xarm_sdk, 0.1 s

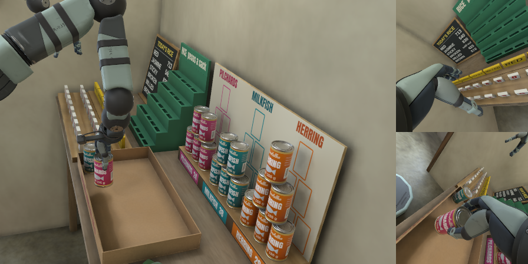R 334 -266 125, 0 -1 -100, 46 89 -1, 46, tips 13 11 104, 18 69 106, 3 70 105, -11 64 102. L 539 176 307, 0 0 -100, -100 0 0, 81, tips 13 10 103, 18 -89 104, 3 -89 105, -11 -90 102. Base. Camera -260 -990 669, 75 52 -42, 61 -79 11
right.set_servo_cartesian([334.5, -266.3, 125.2, -179.7, 0.3, 152.8])
right.set_gripper_position(481)
right.move_thumb(12.8, 11.3, 104.4)
right.move_index(17.6, 68.8, 105.6)
right.move_middle(2.7, 70.2, 105.4)
right.move_ring(-10.9, 63.9, 102.0)
left.set_servo_cartesian([538.8, 176.3, 307.0, 179.9, 0.0, -90.0])
left.set_gripper_position(850)
left.move_thumb(12.6, 10.3, 103.3)
left.move_index(17.7, -89.0, 104.3)
left.move_middle(3.4, -89.5, 105.3)
left.move_ring(-10.6, -90.1, 102.1)
base.move(0.0, 0.0, 0.0)

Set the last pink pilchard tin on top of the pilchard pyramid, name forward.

right.set_servo_cartesian([368.0, -273.6, 169.6, -179.6, 0.4, 148.7])
right.set_gripper_position(323)
right.move_thumb(13.8, 33.9, 99.6)
right.move_index(17.0, 53.9, 103.5)
right.move_middle(3.1, 63.0, 104.4)
right.move_ring(-10.7, 61.8, 101.5)
left.set_servo_cartesian([537.9, 177.1, 307.3, 179.9, 0.0, -90.0])
base.move(0.1, 0.1, 0.0)
